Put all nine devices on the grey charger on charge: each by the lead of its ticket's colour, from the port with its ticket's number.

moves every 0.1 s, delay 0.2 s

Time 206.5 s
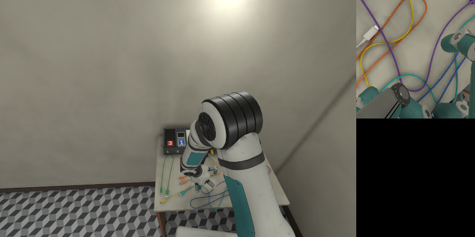C543 R530712353542588520512516402039t500528600i556482647m516522608r484522608l444482647e518560311

hold
hold
hold
hold
hold
R502499499
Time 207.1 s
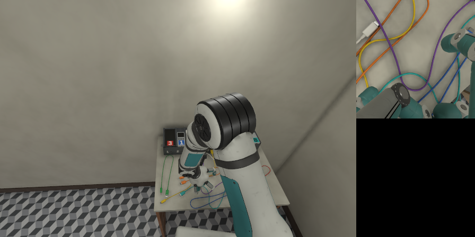C543 R530712353542589519512516402039t500528600i556482647m516522608r484522608l444481647e518560311

hold
hold
hold
R500511499
R500521499
R501523499
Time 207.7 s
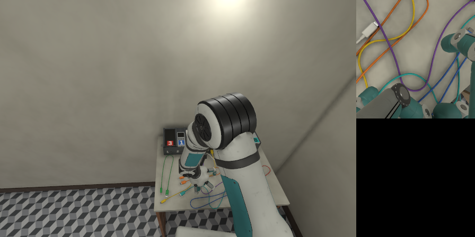C543 R530713353542589519512516402039t500528600i556482647m516522608r484522608l444481647e517562312

R501518499
R501512499
R500507498
R497503494
R493500490
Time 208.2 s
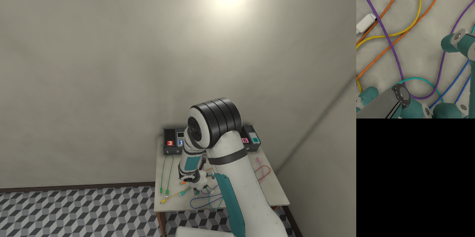C543 R530722353542589519511515402039t500528600i556482647m516522608r484522608l444481647e515568317

R491499488l498501500
R492499488
R494499487l499501500
R496499487l499501500
R497499487
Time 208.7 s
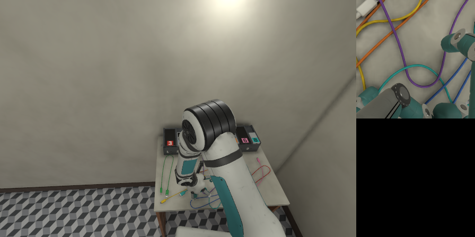C543 R527723349542589519512516402039t500528600i556482647m516522608r484522608l444482647e511569316

R497500487
R497500487l500499500
R497499488
R498497493
R501493499
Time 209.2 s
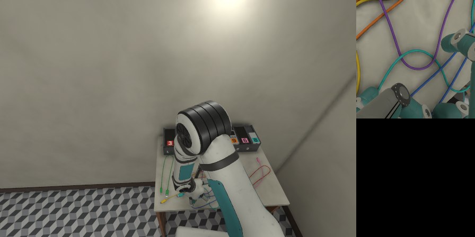C543 R524723341542589519512516402039t500528600i556482647m516522608r484522608l444482647e507568313

R502485501
R501476500
R501469499
R501468498
R501479499
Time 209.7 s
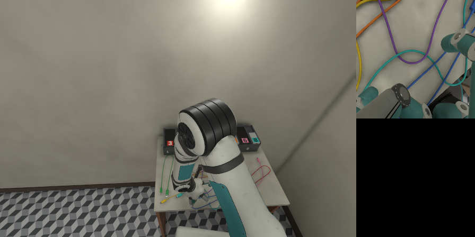C543 R523715341542589519512516402039t500528600i556482647m516522608r484522608l444481647e511559306

hold
hold
hold
R496491499503500501500
R489485500506499501500
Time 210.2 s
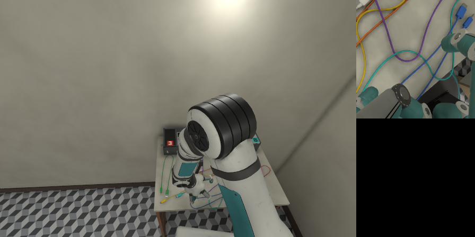C543 R524708341542589519512516402038t500528600i556482647m516522608r484522608l444481647e513556303

R471493502510496501500
R456506505511493501500
R465515504508495500500
R484518501503498499500
R496512500
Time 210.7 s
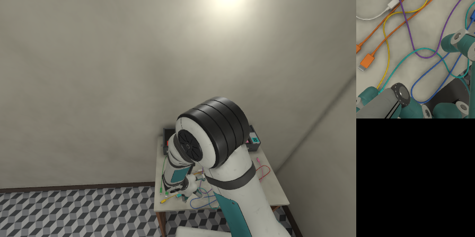C543 R509707343539585534518530406039t500528600i556482647m516522608r484522608l444481647e504558299

hold
hold
hold
R501511499
R501521499
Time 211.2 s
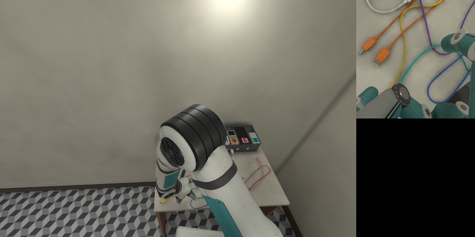C543 R507712344540585536519530407039t500528600i556482647m516522608r484522608l444481647e501561300

R501523499501500500500
R501519499
R501512499
R501506498
R504502494
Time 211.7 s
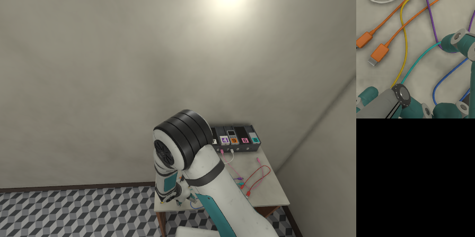C543 R507721343540584536519531407039t500528600i556482647m516522608r484522608l444481647e497568305

R506500489
R507499486
R507499486
R508499487
R508499488
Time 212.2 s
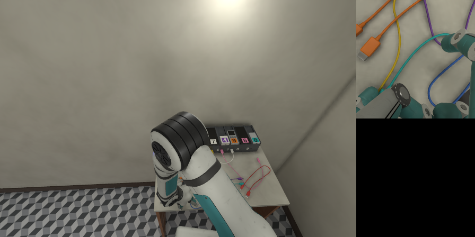C543 R509723339540584536519531407038t500528600i556482647m516522608r484522608l444481647e495569305

R505497493l500501500
R501494499
R500485501
R501476500
R501469499
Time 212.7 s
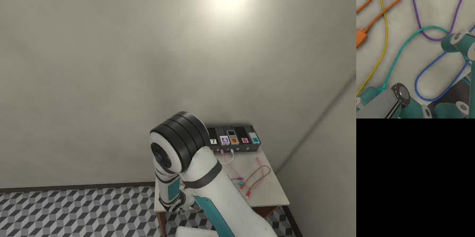C543 R511721336540584536519531407039t500528600i556482647m516522608r484522608l444482647e497566303

R501468499
R501479499
hold
hold
hold
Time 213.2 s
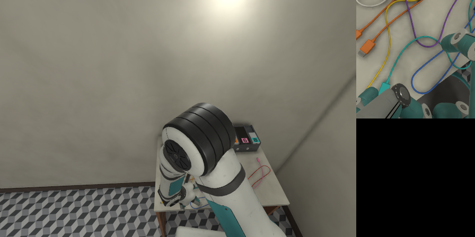C543 R511708336540584536519531407039t500528600i556482647m516522608r484522608l444482647e503556296

R500497500497493501500
R498495500494485502500
R495500500489474503500
R493508501485466503500
R492510502485462503500
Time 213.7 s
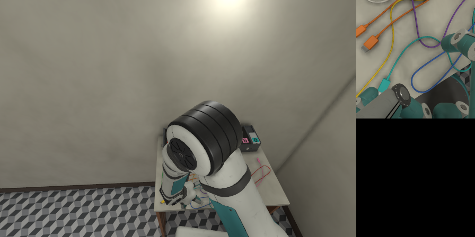C543 R510707336532587536533525409039t500528600i556482647m516522608r484522608l444482647e508553295

R493510502486461504500
R494509501487462504500
R495508501488464504500
R495506501492467502500
R495505501495471501500
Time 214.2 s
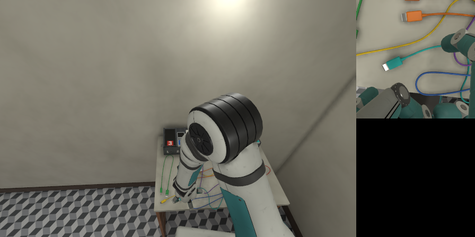C543 R505713337504597524586509449039t500528600i556482647m516522608r484522608l444482647e516554302

R496505501495476502500
R497505501493479505500
R497505501492477505500
R496506502493471505500
R495509501493465505500
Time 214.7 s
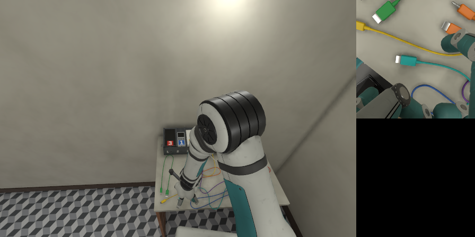C543 R502717337489599509599511496039t500528600i556482647m516522608r484522608l444482647e520557308

R495512502493462505500
R497512501495468504500
R499509500497478503500
R500505499499488502500
hold
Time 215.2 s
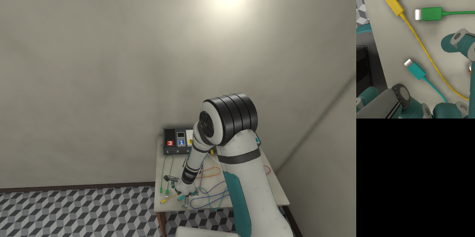C543 R499723338482598488582521552039t500528600i556482647m516522608r484522608l444482647e521564316

hold
R501499499500500500500i494502500l506502500
Ri497501501l503501501
hold
Ri493502499l507502499
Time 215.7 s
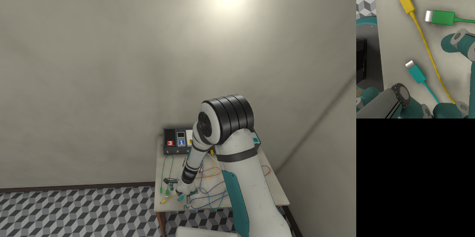C543 R499724338482597487578522558039t500528600i556482647m516522608r484522608l444482647e521565317

Ri493502499l507502499
Ri493502499l507502499
Ri493502499l507502499
Ri493502499l507502499
Ri493502499l507502499
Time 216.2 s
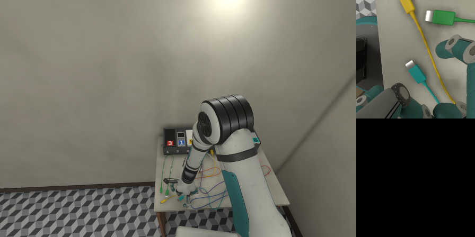C543 R499724338482597486578522558039t500528600i547485646m516522608r484522608l453485646e521565317

Ri494502499l507502499
Ri494503498l507502498
Ri494503498l506502498
R501500500i492503498l508503497
R502507500i492502497l508503497
